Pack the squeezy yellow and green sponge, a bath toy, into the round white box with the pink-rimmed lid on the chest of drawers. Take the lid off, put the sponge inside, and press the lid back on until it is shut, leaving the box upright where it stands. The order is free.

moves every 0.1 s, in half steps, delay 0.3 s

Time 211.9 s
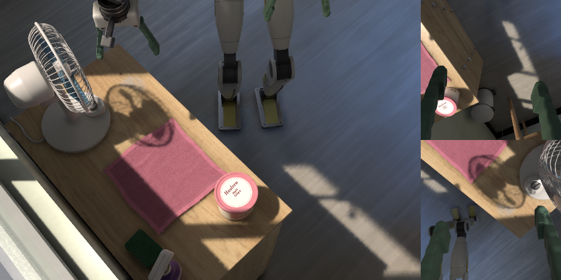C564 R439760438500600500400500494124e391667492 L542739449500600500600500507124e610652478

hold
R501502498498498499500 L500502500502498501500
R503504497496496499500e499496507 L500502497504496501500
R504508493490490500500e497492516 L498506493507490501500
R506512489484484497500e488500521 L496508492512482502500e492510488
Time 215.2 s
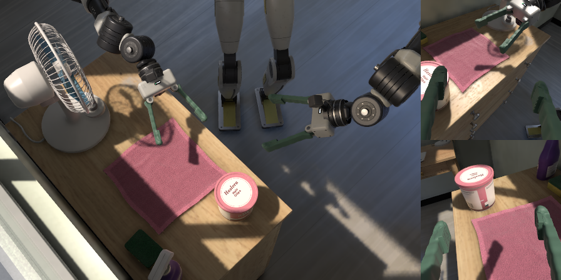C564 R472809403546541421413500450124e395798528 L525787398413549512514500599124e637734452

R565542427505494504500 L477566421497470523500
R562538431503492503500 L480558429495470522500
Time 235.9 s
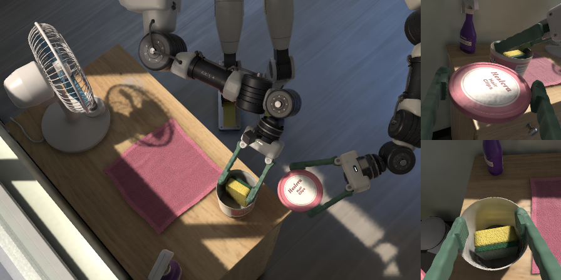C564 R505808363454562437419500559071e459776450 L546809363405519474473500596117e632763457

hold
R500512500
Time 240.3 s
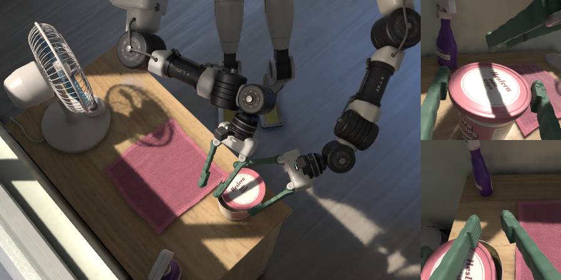C564 R488799360454560435419500558030e444775451 L508808364405519474473500596117e609765454

L500500500
hold
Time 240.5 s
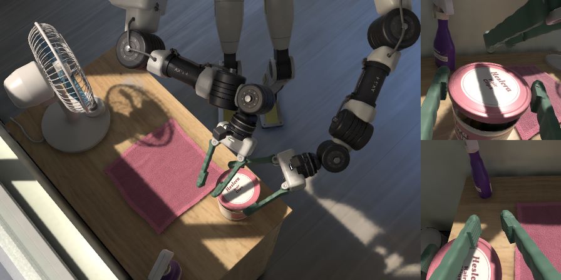C564 R487798360453560435419500558030e444775451 L505808364405519474473500596117e607765453

hold
L500508500
L500516500
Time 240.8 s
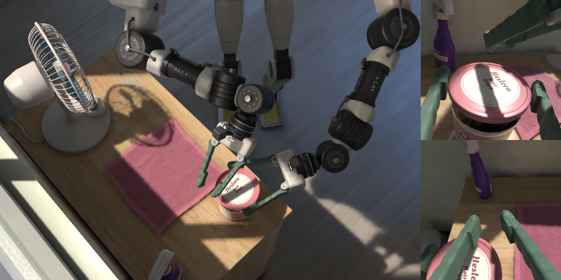C564 R487799360453559435419500558030e444775451 L505808364405519474473500596117e607765453

R507504501 L500522500
R519508502501496498500 L500524500
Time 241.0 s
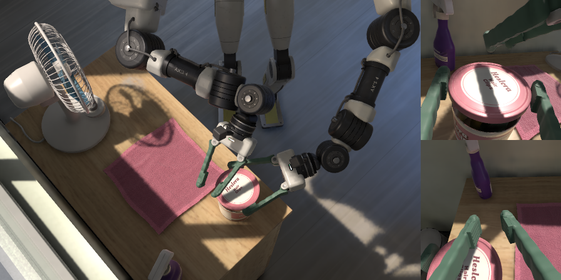C564 R487798360453559435419500558030e444775450 L505808364405519474473500596117e607765454

R539514506501492498500 L502524501
R556520510503490500500 L500520500
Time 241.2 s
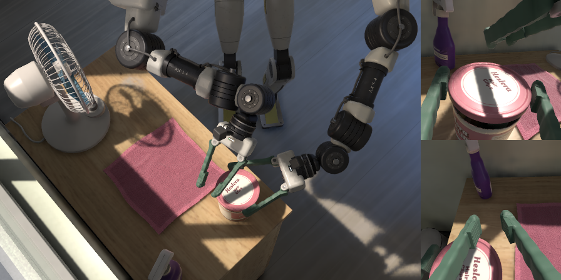C564 R487799360453559435419500558030e444775450 L505810364405519474473500596117e606765454

R568526512504488498500 L500516500
R566528511504488498500 L500512500e477502502
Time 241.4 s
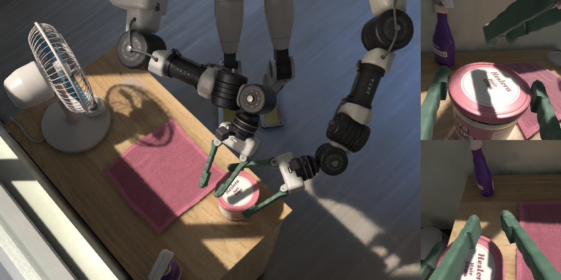C564 R490800360455560434418500557030e445775451 L505813364405519474473500596117e604766454

R548532508501490498500 L500508500e486500501
R527534504501494498500
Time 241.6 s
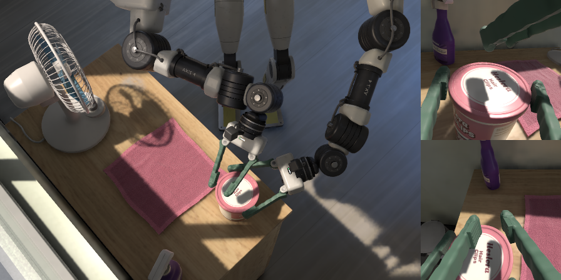C564 R497802362458561433415500553030e448776451 L505815364405519474473500596117e602767454

R510534500
R501530498
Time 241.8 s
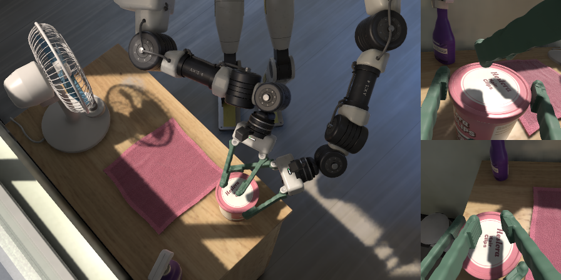C564 R503805363461562432413500550030e452777451 L505816364405519474473500596117e600767455

R498528499
R498526499
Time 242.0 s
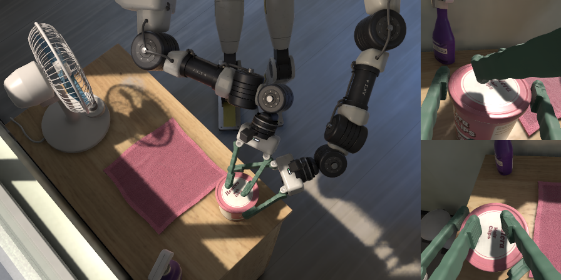C564 R506809363462562432412500548030e453778452 L505816364405519474473500596117e599767455

R498536499 L500514500
R498546499 L500518500
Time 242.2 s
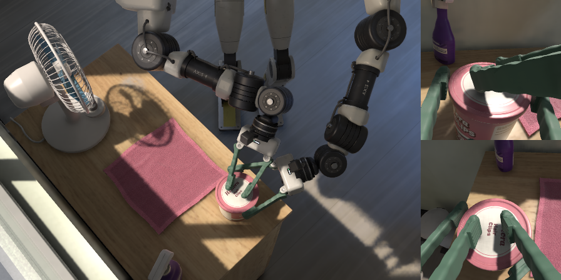C564 R506811363462562431412500548030e453778452 L505816364405519474473500596117e600767455

R498552496
R498558496
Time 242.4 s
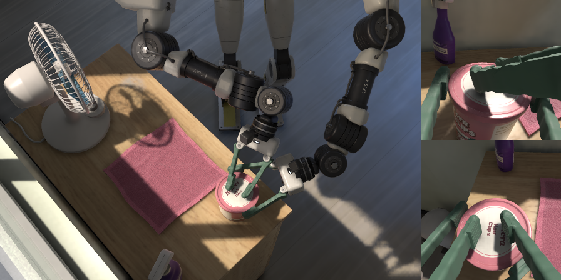C564 R506812363462562431412500548030e453778452 L505816364405519474473501596117e599767455

R498560496
hold
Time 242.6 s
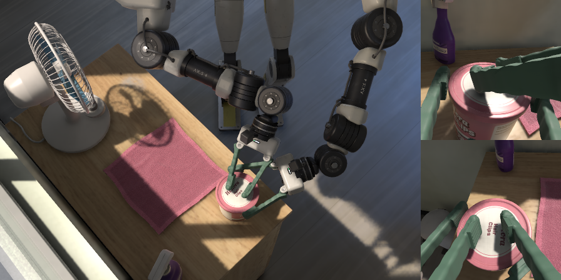C564 R506812363462561430412501548030e453778452 L505816364405519473473501596117e597767455

R497560495
hold
